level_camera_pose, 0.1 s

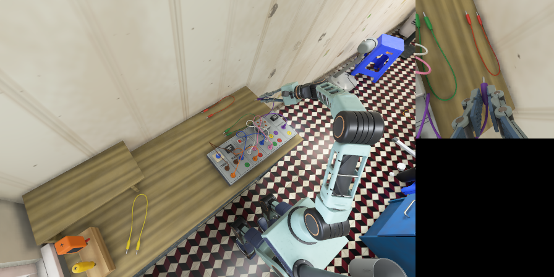R 339 792 677, -60 70 38, -36 -66 66, 11. Base. Camera 952, 4 88 47, 100 -4 0
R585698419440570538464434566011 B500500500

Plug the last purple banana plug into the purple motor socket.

R589695412442573536443432546000
